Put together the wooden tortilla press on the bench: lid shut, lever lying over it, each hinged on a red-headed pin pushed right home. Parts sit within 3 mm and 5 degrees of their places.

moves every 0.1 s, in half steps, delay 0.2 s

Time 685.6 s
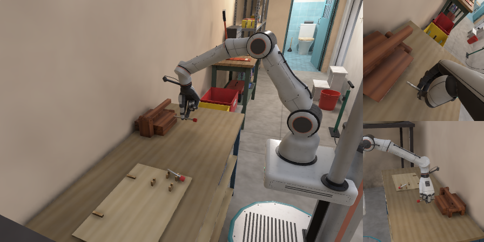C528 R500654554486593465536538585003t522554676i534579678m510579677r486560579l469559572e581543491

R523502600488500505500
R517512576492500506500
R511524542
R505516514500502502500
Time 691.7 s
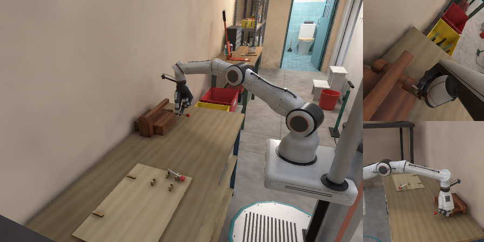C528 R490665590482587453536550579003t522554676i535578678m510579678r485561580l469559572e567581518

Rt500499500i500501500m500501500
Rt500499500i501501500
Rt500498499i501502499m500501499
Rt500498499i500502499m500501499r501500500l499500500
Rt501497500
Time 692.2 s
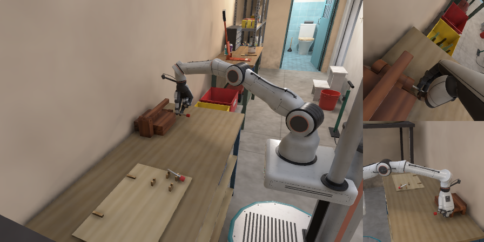C528 R490665590482587454536550579007t522553676i535581678m510582678r485561580l469559572e567581518

Ri500501500m500501500
R503496497t501493501i500504500m500504500r500499502l500500502
R514496491501498502500t501486501i500509500m500509500r500496504l501498505
R528496484502498507500t500479501i499513500m500512500r499498508l502497507
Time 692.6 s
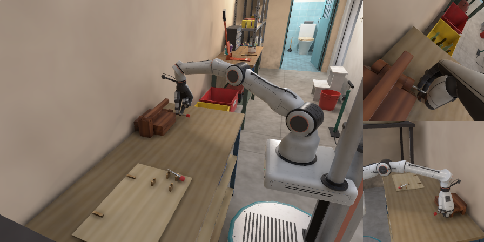C528 R490665590482587454536550579009t521552675i535582678m510583678r486560580l468559572e567581518

R546496478504498509500t500482501m499509500l501499504
R557498477506498510500t499495500r500500504l502498505
R566500473505496512500t500503500r500500503l501498504
R572500468505496512500t500505500r500500503l501498504
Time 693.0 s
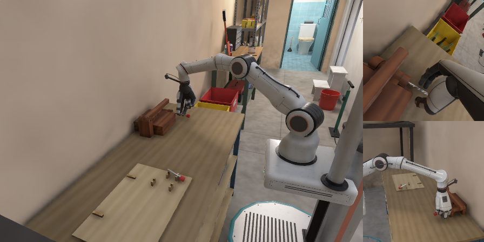C528 R496665588479586454532550580041t522533676i534595678m510595678r486558587l469557579e573568515

R578500465507496512500r500500503
R575500463507496512500r500500503l501501502
R553492459504496509500r500500503
R521484458501498504500
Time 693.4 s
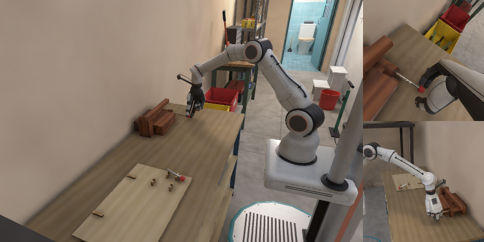C528 R510665582472586458525549584039t522536676i534596678m509596678r486557591l470555583e585550507

R491482469
R473486485
R463490501
R460496511
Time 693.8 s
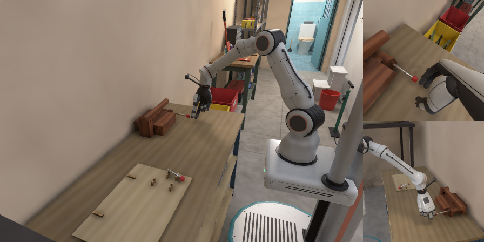C528 R515663574468586460521548585039t522536676i534596678m509596678r486557594l470556585e592542500

R456496518i501502501
R448496518i503505502
R446498518i503507502
R446498518i504509502
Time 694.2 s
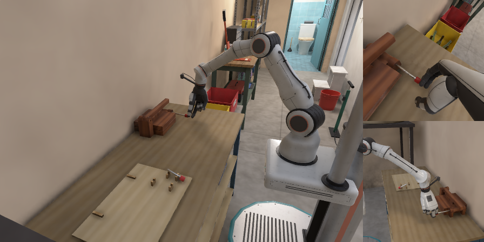C528 R509662576469586459523549584036t522536676i531591676m509596678r486557594l470556585e587545502

R444500517i504510503
R447502516i505510503
R452504513i504510503
R460502511i504510502
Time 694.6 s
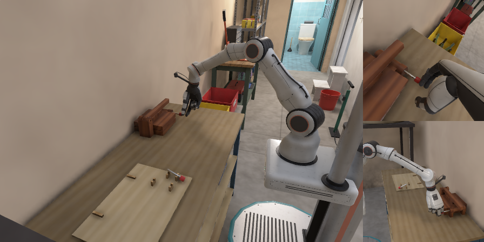C528 R501661579469586459523548584036t522536676i532592677m509596678r486557594l470556585e582551506

R467498509
R474498506i503508501
R483498504501498502500
Ri502506500
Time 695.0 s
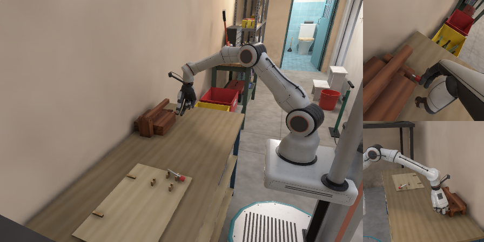C528 R491661582469586459522548585039t522536676i535597679m509596678r486557594l470556585e577556508

hold
Ri501505500
hold
R495498503i501504501
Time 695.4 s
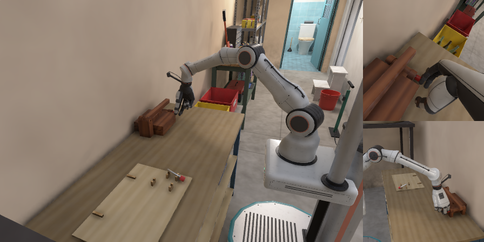C528 R489661582469586459522548585039t522536676i535598678m509596678r486557594l470556585e576558509

R491498504i501503501
Ri501503501
hold
hold
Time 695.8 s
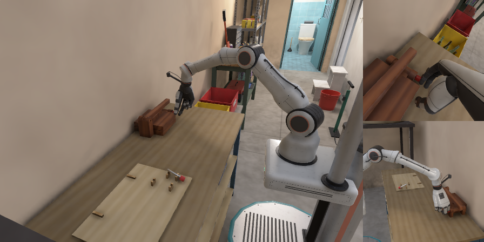C528 R489661583468586459522548585039t522536676i534597678m509596678r486557594l470556585e576558509

R493498502i501503500
R491498502
R491498502
hold
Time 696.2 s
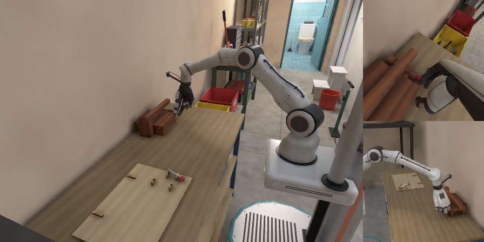C528 R488661583468586459522548585039t522536676i533597678m509596678r486557594l470556585e576559509

Ri503504501
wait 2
R512492495
R530482487i503504501
R544462482
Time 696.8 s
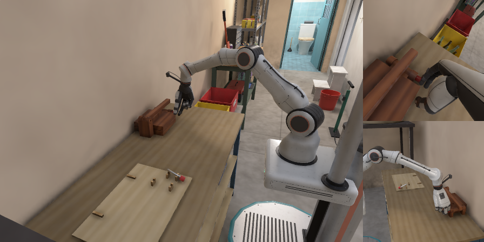C528 R488661583469586459523548585038t522536676i533596678m509596678r486557594l470556585e575559509

R545444482i499498500
R538442487i498497499
R525458490
R512480493
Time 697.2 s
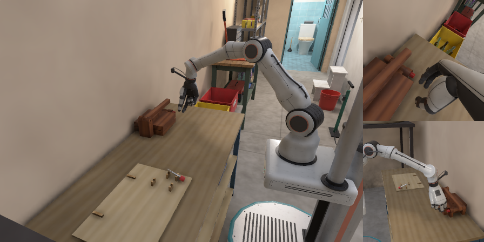C528 R496652580468586460521548585040t522536676i535598679m509596678r486557594l470556585e582550505

hold
hold
hold
hold
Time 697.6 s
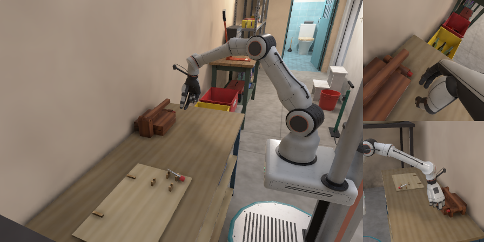C528 R499649579468586460521548585039t522536676i534596678m509596678r486557594l470556585e585547503

Rt499495501i499507502m500495497
Rt499479503i496524504m498477480
Rt500461502i493539502m499467455
Rt500458498i491540496m500475441
Rt501470495i492526494m502490454
Rm501498479
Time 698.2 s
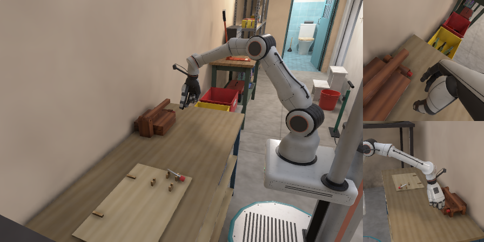C528 R499649579468586459521548585061t521515680i530622682m507571654r486557594l470556585e585547503

Rm501500492
Rm500500496
Rt500499500m500501497
Rt500504501i500495501
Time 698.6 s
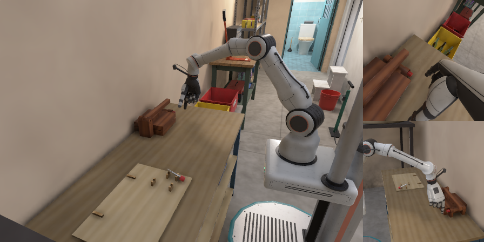C528 R499649579468586459521548585098t522485675i522648676m509561609r486557594l470556585e585547503

R501498480502500500500t500513502i500486502
R503500451506502501500t500517502i500482502
R504502417510504502500t499514501i499485501
R504506390512506501500t499511500i499488500
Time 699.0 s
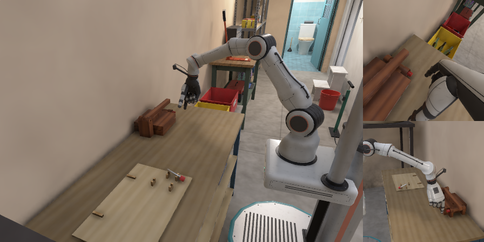C528 R499649577468586460521548585090t522490676i522641677m509562606r486557594l470556585e585546502

R503508375512506501500t500510500i500489500
R503510367514504501500t500510500i500489500
R504508371512504501500t500510500i500489496
R505508378510504500500t500509499i500489489
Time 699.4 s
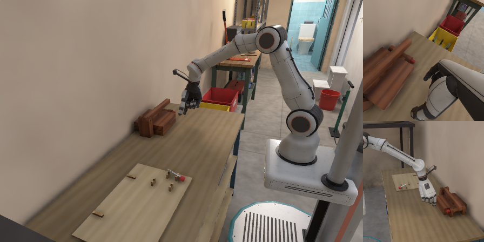C528 R499651556465588468524541588064t521507677i521622678m509562606r486557594l470556585e591536487

R504508382510506500500t501508497i502488481
R504510380512506501500t500508492i502489483
R502510379510504500500t501510484i502490490
R503510375510504500500t501507485i501497497
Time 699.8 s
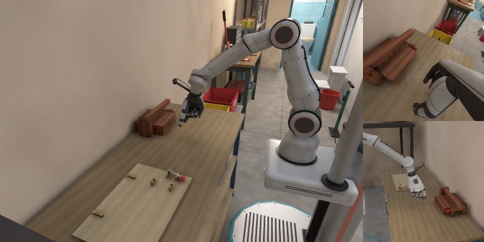C528 R499653530464591479527531591043t521520676i522605666m509562606r486557594l470556585e597530473

R504510371512506501500t500504489i500496500
R504512371512506501500t501507493
R502512371510504502500t500502500i500499499
R502512371510504502500t500507499i501493497m500500497r500500498l500500498
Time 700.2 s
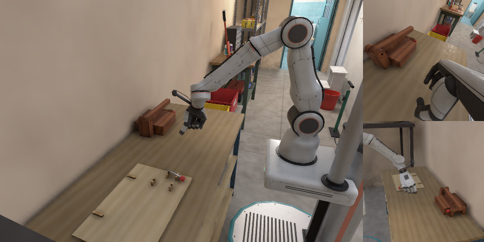C528 R499655503462592491530522593028t523530659i524597656m509562606r486557594l470556585e600528463

R503512369510506500500t500500498i500499500m500500499r500499500l500499500
R503512369510506500500t501502497m500500501r500500501l500500501
R503512369510504500500m500500502r500500501l500500501
R502512371510504500500t501505499i501497499m500500501
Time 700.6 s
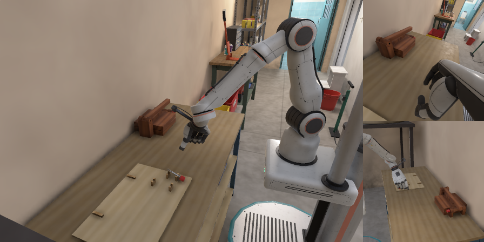C528 R499657476460592502534512593020t523536656i525592655m509562604r486557593l470555584e596529454

R502514373510504500500t501511497i502490496m500500496r500500496l501501497
R501518377510506500500t500502500i500501500m500500501r499500500l501500500
R501530410506504499500m500500501r500500501
R501542453502502500500
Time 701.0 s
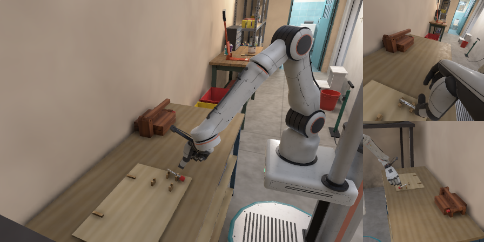C528 R500659448459590513537503593014t524540654i525590655m509562604r486557593l470556584e588534441

R501534486498500500500
R500514498
hold
hold
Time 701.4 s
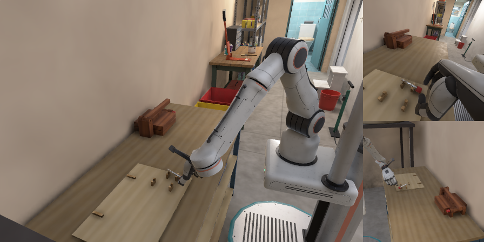C528 R500666435459589519540499592018t524539654i524595656m509562605r486557594l470555585e582541431

R502498500
hold
R501498502
hold
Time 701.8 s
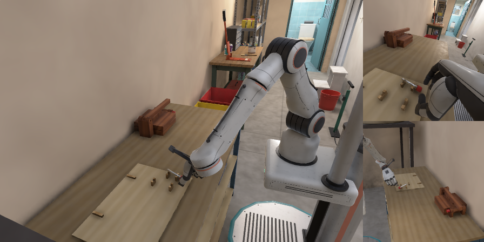C528 R500667435459590518539500592018t524539654i524595656m509562605r486557594l470555585e582541432

hold
R501500502
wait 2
R487496513t501504500i500496500
R471494526i500498499
R461494536t501511497i501492497m500500497r500500497l500501497
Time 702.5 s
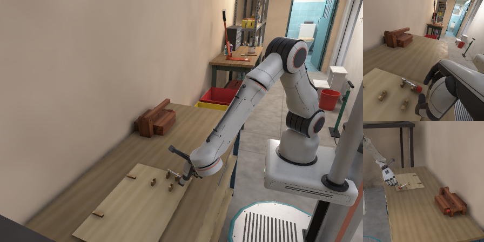C528 R500667436460590517539500592018t524539654i524595656m509562605r486557594l470555585e582541432

R456494539500500500500t500499500i500499500m500500501r499500500l500501500
R460502531t500505498i501493498m500500498r500500498l500500499
R472516522t500496502i500501502m500500502r500500502l500499502
R482524514502500500500t500503499i500496499m500500499r501500500l501500500
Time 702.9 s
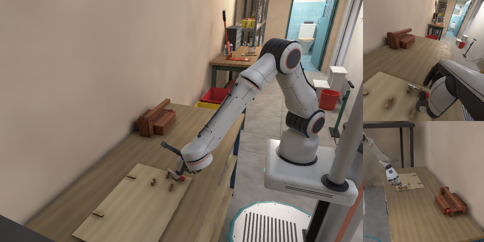C528 R492666443460590517539500592008t525546653i525589655m509561604r486557592l470556583e578542434

R488522507t500497502i500503502m500500502r500500502l501500501
R495514503t500498501i500502501r500500501
hold
hold
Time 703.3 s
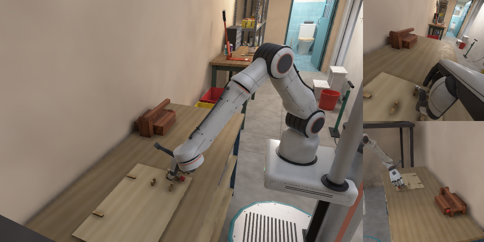C528 R486671446461590518539499592008t525546654i525588655m509561604r486557593l470556584e573546434

Rt500504500i500497500
Rt500506500i500495500
Ri500495500
Rt500503500i500495500
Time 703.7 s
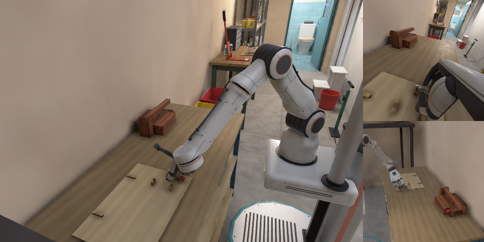C528 R486671446460590518539499592009t525545655i525589657m509561605r486557594l470556585e573546434

Rt500502500i501495500
Rt500502500i501495500
Rt500503500i501495500
Rt500504500i500495500
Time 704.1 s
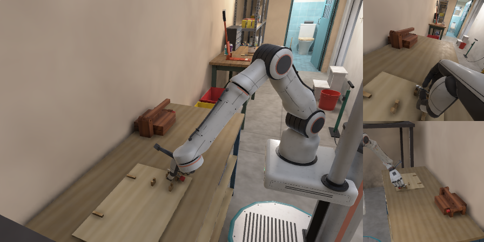C528 R486671446460590518539499592001t525550655i526582657m509561605r486557594l470556585e573546434

Rt500504500i500495500
Rt500500499i500499499
Rt501507496i502492495m500501498r500500498l500500498
Rt501506496i501494496m500500496r500500496l500500497
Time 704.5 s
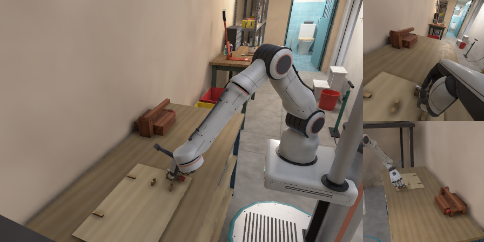C528 R486671446460590518539499592000t524553655i526578658m509561605r486557594l470556585e573546434

Rt501508496i501492496m500500495r500500496l500500496
Rm500500495r500500496l500501497
Rt501509496i502492496m500500496r500501497l500501497
Rt501510496i502491496m500500497r500501497l500501497
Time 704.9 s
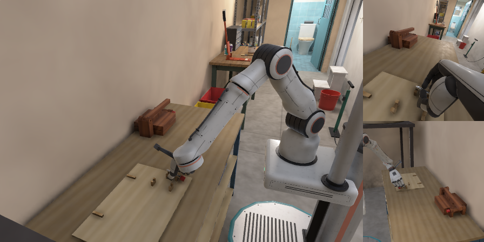C528 R486671446460590518539499592000t524553654i526577656m509562601r486557590l470556581e573546434

Ri502490495m500500498
R501494502t501511495m500501498r499501498
R500474508t501512494i501489494r499501498l501500499
R497452520498500500500
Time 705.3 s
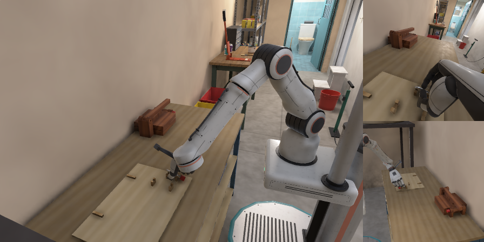C528 R486671446460590518539499592000t525553655i527577657m509562597r486558586l469557578e573546434

R491450555492498498500t502513493i503488493m500500499
R485462589489498495500
R480472606489498495500t502514493i502487492m500500498r500501499l500501499
R479476606489498495500
